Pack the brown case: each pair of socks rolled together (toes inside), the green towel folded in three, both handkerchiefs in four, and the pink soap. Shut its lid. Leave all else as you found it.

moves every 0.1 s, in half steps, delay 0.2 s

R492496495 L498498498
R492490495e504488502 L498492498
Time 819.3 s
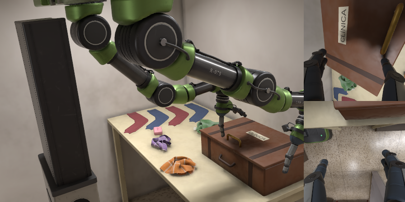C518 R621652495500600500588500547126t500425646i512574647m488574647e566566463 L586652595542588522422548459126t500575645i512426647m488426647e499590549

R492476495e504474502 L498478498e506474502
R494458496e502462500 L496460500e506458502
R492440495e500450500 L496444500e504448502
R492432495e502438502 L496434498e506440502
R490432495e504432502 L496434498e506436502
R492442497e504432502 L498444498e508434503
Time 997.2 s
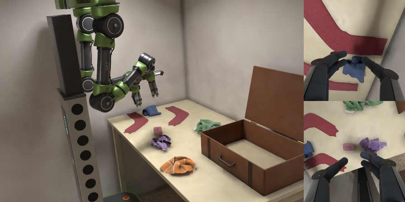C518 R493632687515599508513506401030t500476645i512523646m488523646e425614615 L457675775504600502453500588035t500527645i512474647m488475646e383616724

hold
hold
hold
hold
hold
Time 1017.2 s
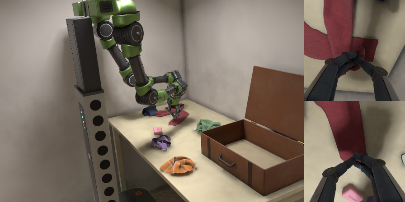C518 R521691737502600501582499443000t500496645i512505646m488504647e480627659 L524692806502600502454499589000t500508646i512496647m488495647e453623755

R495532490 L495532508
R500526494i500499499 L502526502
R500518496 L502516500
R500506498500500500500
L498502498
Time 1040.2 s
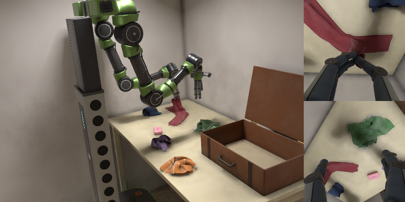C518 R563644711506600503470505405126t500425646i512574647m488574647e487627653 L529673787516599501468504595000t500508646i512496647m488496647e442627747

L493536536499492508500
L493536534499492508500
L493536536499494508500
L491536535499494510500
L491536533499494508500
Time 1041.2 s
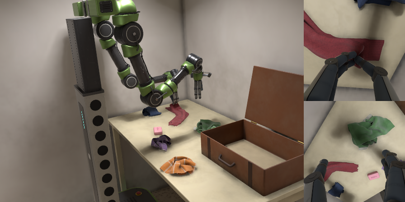C518 R563644711506600503470505405126t500425646i512574647m488574647e487627653 L526688800505600501458502591000t500508646i512496647m488496647e450624752

L490534527500494506500
L490532523
L491530517500496504500
L493526515
L493518509500498502500
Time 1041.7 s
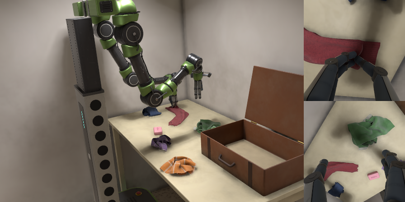C518 R563644711506600503470505405126t500425646i512574647m488574647e487627653 L524695806501600500455500589000t500508646i512496647m488496647e453622756

L496510506
hold
hold
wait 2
L498500502t500486493i500510495m500510495
L496500504t500499497i500497498m500498498
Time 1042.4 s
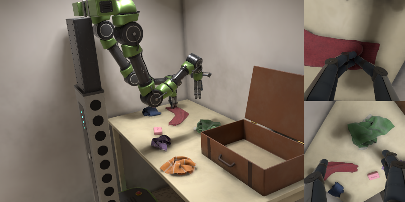C518 R563644711506600503470505405126t500425646i512574647m488574647e487627653 L523698808500600500454500589000t500508646i512496647m488495647e455622757

L495500508t500512499i500485499m500485499
L493500507t500516500i500481500m500482500
L495500508t500515501i500481501m500482500
L496500506t500508501i500486501m500487500
L496500506t500502500i500490500m500491500
L496500506
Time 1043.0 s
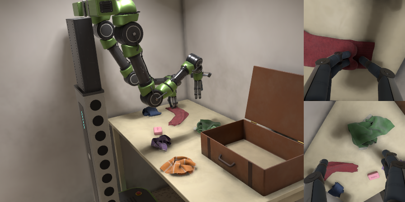C518 R563644711506600503470505405126t500425646i512574647m488574647e487627653 L522698809500600500454500589028t500523645i512478646m488478646e455622758

L494500505
L496500506i500499500m500499500
L496498504i500500501m500501501
Li500502501m500503501
Li500503501
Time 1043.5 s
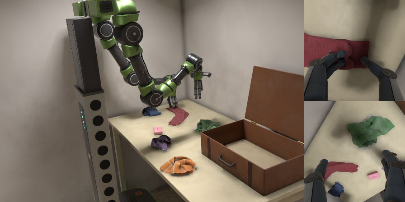C518 R563644711506600503470505405126t500425646i512574647m488574647e487627653 L522699811500600500454500589035t500524645i512471646m488471646e454622758

Li500504500m500504500
L498500500i500504500m500504500
Li500504500m500504499
hold
Li500502500m500503499
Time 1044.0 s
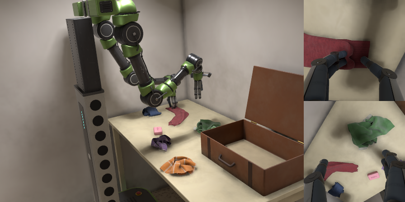C518 R563644711506600503470505405126t500425646i512574647m488574647e487627653 L522698811500600500454500589031t500524645i512475647m488475647e454622758

L498490500m500502500
L498474498
L498458498
L498450496m500499500
R493498485 L500448478500506500500i500499500
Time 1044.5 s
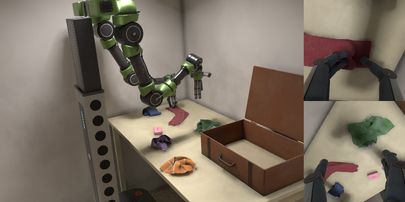C518 R563644711506600503470505405126t500425646i512574647m488574647e487627653 L522696811500600500454500589029t500524645i512478647m488478646e454622758

R489494467 L498448450502516500500
R482492450 L498448424502526498500
R479492440 L498448407502532498500
R477492436 L498448404502534498500
R477492436 L498448402502534498500
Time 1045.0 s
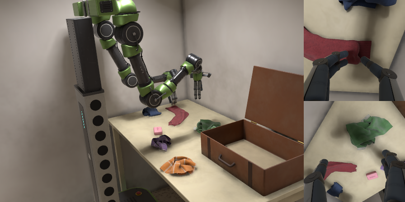C518 R562643706506600503470505405126t500425646i512574647m488574647e484628650 L522686803501600501462499593029t500524645i512477647m488477646e447625752

R479492438 L498450404500534498500
R479492438 L498450404500534498500
R479492442 L496460403500536498500
R481494444 L496474403500538500500
R480496448 L494488401498538500500
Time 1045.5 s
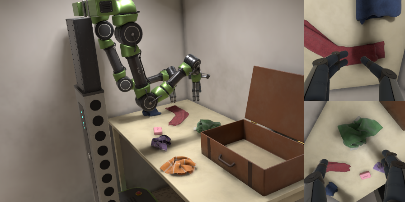C518 R558642694506600504470505405126t500425646i512574647m488574647e479629646 L522677785502600502483498599030t500524645i512477647m488477646e440628746

R482498448 L492496401498540502500
R482500450 L494500401498540502500
R482500450 L492500403500540502500
R482500450 L494500403500540502500
R482498450 L492500401498540502500
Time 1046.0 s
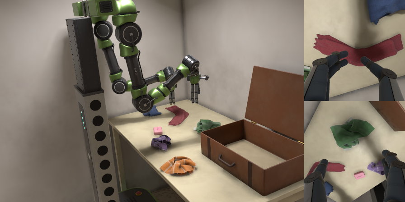C518 R554641682506600504470505405126t500425646i512574647m488574647e473630643 L521674763502600501513499599030t500524645i512477647m488477646e432629741

R482498450 L494498401498542502500
R482498450 L494498401498542502500
R485498461 L494500421498532502500
R490500477 L494500451498520502500
hold
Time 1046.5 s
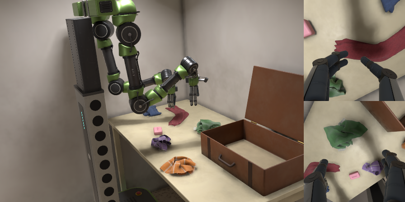C518 R551641672506600504470505405126t500425646i512574647m488574647e468630641 L521674743501600501541499591030t500524645i512477647m488477646e428630739

hold
hold
hold
hold
L500522494t500505500i500495500m500495500
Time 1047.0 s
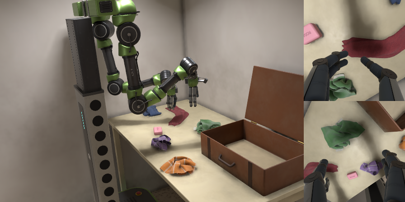C518 R551641670506600503470505405126t500425646i512574647m488574647e468630641 L520674739500600500547500589030t500524645i512477647m488477646e428630739

L503546486
L503568482
L504574480
L504576480
L501572482
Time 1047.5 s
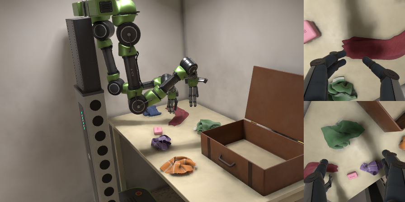C518 R550641670506600503470505405126t500425646i512574647m488574647e468630641 L521681737500600500547500589039t500528645i512472647m488473646e428630739

L501560486
L499546492
L498534498
L498530500
L498528500
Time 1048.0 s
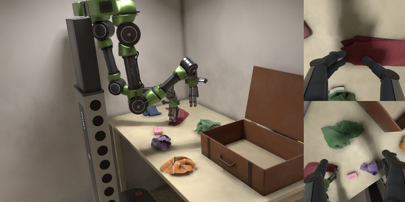C518 R551641670506600503470505405126t500425646i512574647m488574647e468630641 L522694734500600500546500589039t500529645i512472647m488472646e430629738

L498526500
L498518500
hold
hold
hold
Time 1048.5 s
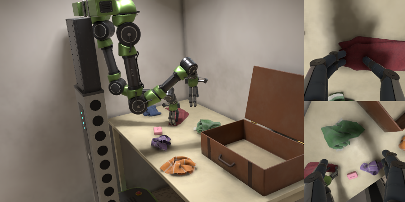C518 R551641670506600503470505405126t500425646i512574647m488574647e468630641 L522699734500600500546500589039t500528645i512472647m488472646e430629738

Lt500497500i500504500m500504500
Lt500496500i500505500
R498498500 Li500505500m500504500
Lt500496500i500505500m500504500
Lt500496500i500505500m500504500
Li500505500m500504500
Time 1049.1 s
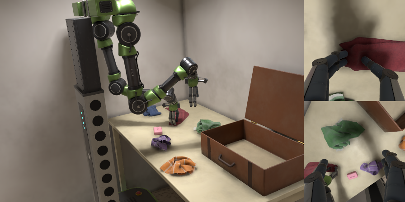C518 R550641670506600503470505405126t500425646i512574647m488574647e468630641 L522699734500600500546500589031t500525645i512477647m488477646e431629738

Lt500496500i500505500m500504500
Li500505500m500504500
Lt500496500i500505500m500504500
Lt500496500i500505500m500504500
Li500505500m500504500
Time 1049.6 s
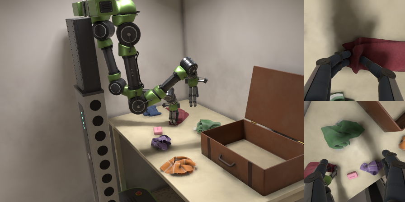C518 R550641670506600503470505405126t500425646i512574647m488574647e468630641 L522699734500600500546500589021t500521645i512483647m488482646e431629738

Lt500496501i500505500m500504501
Li500505500m500504501
Lt500496500i500506500m500505500
Lt500494500i500506500m500506500
Li500506500m500506500
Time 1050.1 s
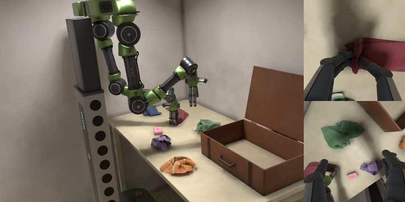C518 R550641670506600503470505405126t500425646i512574647m488574647e468630641 L522699734500600500546500589010t500516646i512490647m488488647e431629738

Lt500494499i500507499m500506499
Lt500499499i500508499m500507499
Lm500507499
Li500503498m500507499
Lt500491497i500508496m500506497
Lt500484493i500513493m500510494
Lt500478490i500517491m500514492
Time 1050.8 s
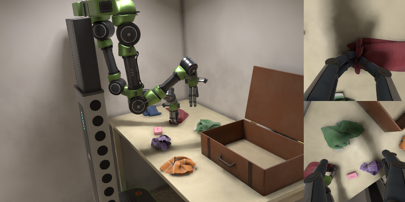C518 R550641670506600503470505405126t500425646i512574647m488574647e468630641 L522699734500600500546500589001t500514645i512496647m488496647e431629738

hold
Lt500480491
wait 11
L498492504498500502500
L499480508496500504500
L501472510494500503500
L505466510492500503500
L507468513490500505500
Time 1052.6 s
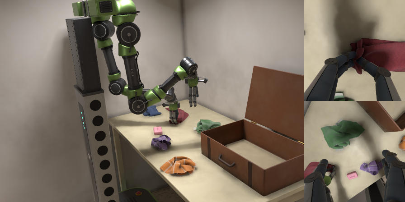C518 R550641670506600503470505405126t500425646i512574647m488574647e468630641 L522698735499600498546502589000t500512645i512496647m488496647e431629738

L508472519488500505500
L508476521487500507500
L508480521487500507500
L507486515
hold
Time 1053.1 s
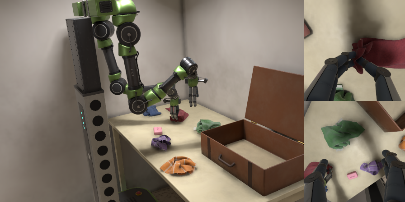C518 R550641670506600503470505405126t500425646i512574647m488574647e468630641 L524692738495599491546510588000t500512645i512496647m488496647e433629739

hold
hold
hold
L503500510494500503500
L510500523485500507500
L515500531481500510500
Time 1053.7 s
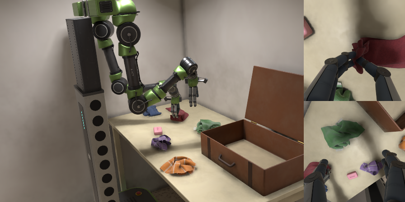C518 R550641670506600503470505405126t500425646i512574647m488574647e468630641 L524691739494599488546514588000t500512645i512496647m488496647e434629739

L515502533479500512500
L515508531481500510500
L512514529481500508500
L512518527483500509500
L510518527485500509500
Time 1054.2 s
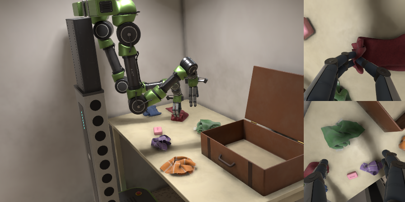C518 R551641670506600503470505405126t500425646i512574647m488574647e468630641 L527692745487596475544528585000t500512645i512496647m488496647e441627742

L508512519490500505500
hold
hold
hold
hold
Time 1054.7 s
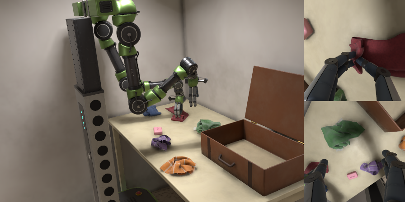C518 R551641670506600503470505405126t500425646i512574647m488574647e468630641 L529695748483593467543537582000t500512645i512496647m488496647e446626743

L500500504504500498500t500484493i500514493m500511494
L501502508506500497500t500495497i500501497m500499497
L505502514513500493500t500508500i500486499m500486499
L508502519517500489500t500513501i500482500m500482500
L512500525523500488500t500514502i500482500m500483501
L516500529525500486500t500507501i500490500m500491501
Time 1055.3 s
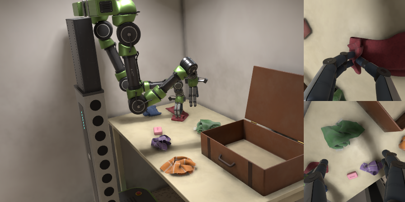C518 R550641670506600503470505405126t500425646i512574647m488574647e468630641 L530695750485595471544533584009t500515644i512489646m488488645e445626743

L515498531525500486500t500502500i500497500m500497500
L513494531523500488500
L510476525521500490500
L505458514519500490500
L495450492515500491500
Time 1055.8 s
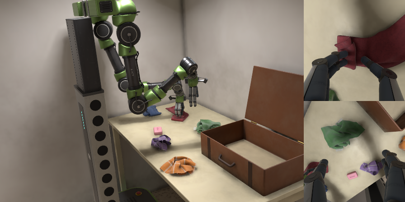C518 R550641670506600503470505405126t500425646i512574647m488574647e468630641 L533695756492599486546516587031t500524645i512476646m488477646e443627742

L482454470511500493500
L474460456508500495500
L470462449506500497500
L470462447506500497500
L472466450506500497500
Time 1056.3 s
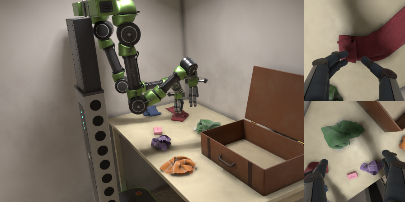C518 R550641670506600503470505405126t500425646i512574647m488574647e468630641 L532687754498600496546504588030t500524645i512477646m488477646e438628741

L479474464
hold
L495494494
hold
hold
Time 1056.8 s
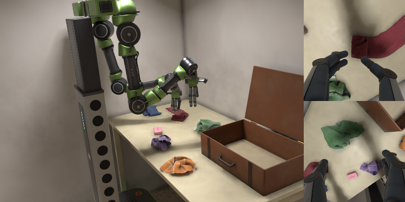C518 R550641670506600503470505405126t500425646i512574647m488574647e468630641 L527681745501600500546500589030t500524645i512477646m488477646e433629739

L496518498508498497500t500499500
L494534498517496493500t500494498i500504499m500504499
L490550495523494490500t500497500i500503500m500503500
L490554495523494488500t500496499i500503499
L492550497t500490497i500508498m500508498
L494544500508498495500t500499500i500501500m500501500
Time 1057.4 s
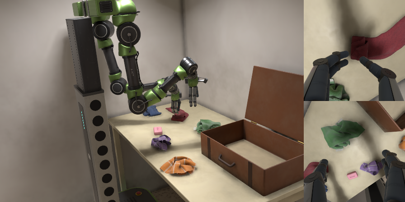C518 R550641670506600503470505405126t500425646i512574647m488574647e468630641 L527686745504600509544491589024t500521645i512479646m488479646e432629739

L496538500t500494499i500505499m500505499
L498536500t500505502i500497501m500498501
L498534500m500498501
L498532500
L498522500
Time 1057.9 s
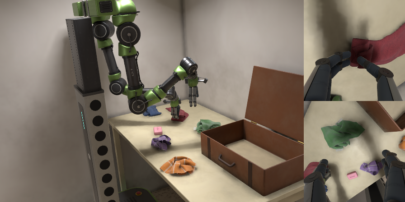C518 R550641670506600503470505405126t500425646i512574647m488574647e468630641 L526695745506599514543484589017t500517644i512483645m488483646e432629738

hold
Lt500502501i500500501
hold
L498502502
Lt500502501
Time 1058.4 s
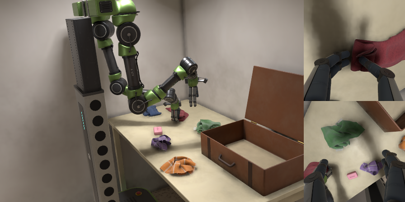C518 R550641670506600503470505405126t500425646i512574647m488574647e468630641 L526699745507599514542484589022t500520645i512481647m488481646e432629738

Lt500498501i500504500m500503501
Lt500496500i500506499m500504500
L500502504t500495500i500506500m500505500
L500504504498500502500t500495500i500505500m500506500
L500504504496500502500t500495500i500505500m500505500
Lt500497500i500505500m500505500
L498504502496500502500t500501500i500505500m500506500
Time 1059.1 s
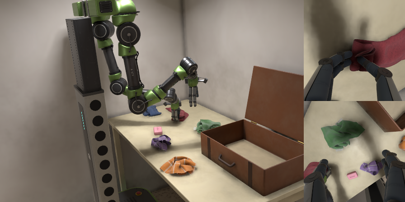C518 R550641670506600503470505405126t500425646i512574647m488574647e468630641 L527699746506599514542485589010t500515646i512488647m488488647e433629738

L498504502t500501500i500506500m500506500
L500504502496500502500i500506500m500506500
L500504504i500506499m500507499
L500504504496502502500i500507499m500507499
L500504504t500496499i500504498m500504498
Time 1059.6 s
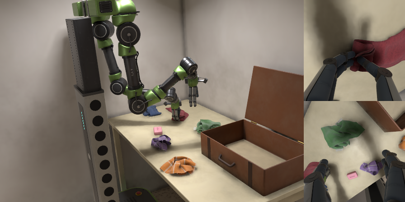C518 R550641670506600503470505405126t500425646i512574647m488574647e468630641 L527698746506599512542487590004t500515645i512495647m488494647e433629738

L500504504496500502500t500491497i500507497m500507497
Lt500486495i500509495m500510495
L498504502498500502500t500488495
Lm500508496
hold
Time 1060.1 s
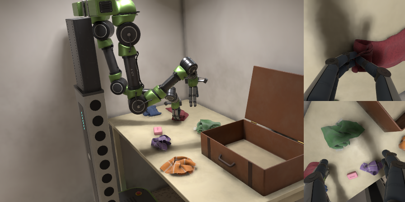C518 R550641670506600503470505405126t500425646i512574647m488574647e468630641 L527699746505599510543488590000t500511644i512498646m488498646e433629738

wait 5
L498496504490498505500
L500488506481496508500
L501482508475494512500
L503476510473494512500
L505468516475492512500
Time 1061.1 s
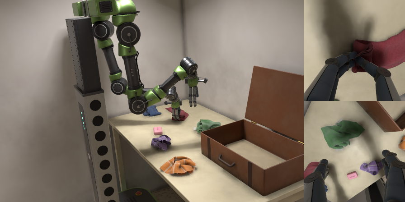C518 R550641670506600503470505405126t500425646i512574647m488574647e468630641 L527698747502600505542495591000t500511644i512498646m488498646e434629739

L506462525477490510500
L511460531479490508500
L513466537481490506500
L513474539483490507500
L514480543483490507500
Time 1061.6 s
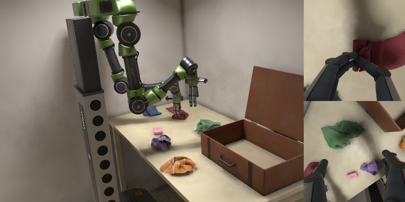C518 R550641670506600503470505405126t500425646i512574647m488574647e468630641 L529692750496599489537512592000t500511644i512498646m488499646e438628741

L514488543483490507500
L514496543483490507500
L513504541484490505500
L513510539484490505500
L511516535484490505500
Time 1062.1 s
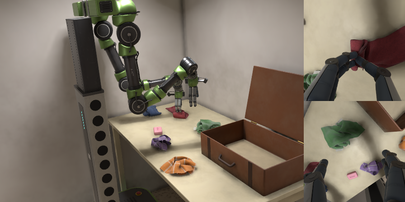C518 R550641670506600503470505405126t500425646i512574647m488574647e468630641 L532689759492597475529526592000t500511644i512498646m488499646e446626745

L510520529484490505500
L506526521482494504500
L503526514482496502500
L499520508
hold
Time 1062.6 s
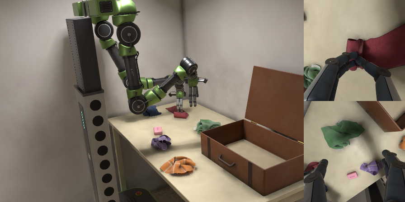C518 R550641670506600503470505405126t500425646i512574647m488574647e468630641 L534693765490592463522538590000t500511644i512498646m488499646e453624749

L498502502498500500500
L498500500
hold
hold
hold
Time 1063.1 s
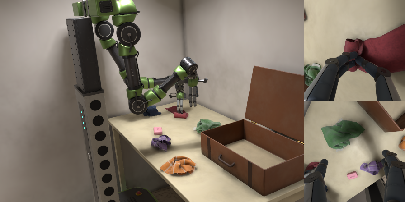C518 R550641670506600503470505405126t500425646i512574647m488574647e468630641 L534694766490591459521542588000t500511644i512498646m488499646e453623750

hold
L500500504506500499500t500492497i500506497m500506497
L499502510510500497500t500499499i500496499m500496499
L501502512514500497500t500507501i500485500m500485500
L501502514516500495500t500511502i500482501m500482501
L503500512516500495500m500485501
L501500512514500495500m500492501
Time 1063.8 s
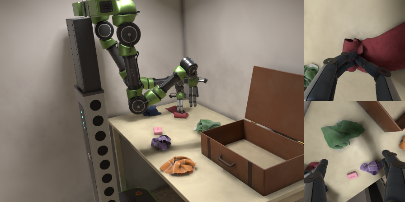C518 R550641670506600503470505405126t500425646i512574647m488574647e468630641 L535695767491593464522537590006t500514644i512491645m488491645e453623749

L501500510512500497500m500497500
L501500510512500497500i500499500
L501500510512500497500
L501498508510500497500
L499488508510500497500
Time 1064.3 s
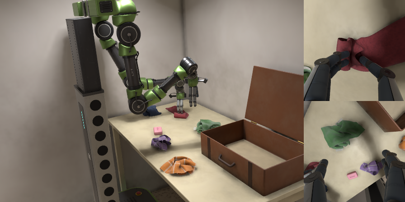C518 R550641670506600503470505405126t500425646i512574647m488574647e468630641 L535695770493596472523528593024t500521646i512480647m488480646e452624748

L500476506510500497500
L500466504512500497500
L500460502512500497500
L495460488514498497500
L490460473516496497500
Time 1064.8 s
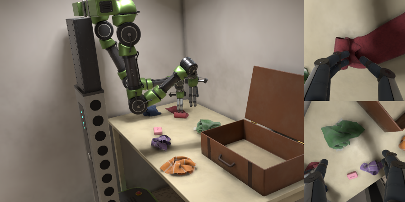C518 R550641670506600503470505405126t500425646i512574647m488574647e468630641 L536692771496598481523520595024t500521646i512480647m488480646e450625747

L487460459518494496500
L486460453518494496500
L486460451518494496500
L486462455518494496500
L491472467514496497500
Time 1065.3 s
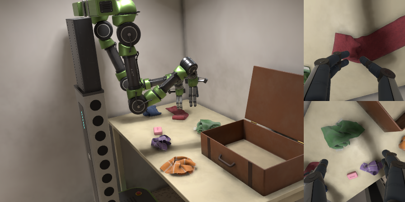C518 R550641670506600503470505405126t500425646i512574647m488574647e468630641 L535685766498600491521509597024t500521646i512480647m488480646e446626744

hold
hold
hold
hold
L493510489502504500500
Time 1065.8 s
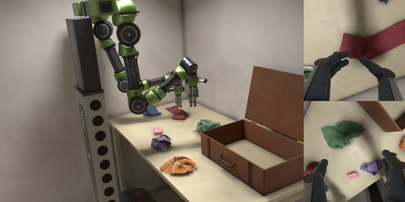C518 R551641670506600503470505405126t500425646i512574647m488574647e468630641 L533680760500600500518500598024t500521646i512480647m488480646e443627741

L490520479506510499500
L487528469508514497500
L487530467510516497500
L485532467510516497500
L485532467510516497500
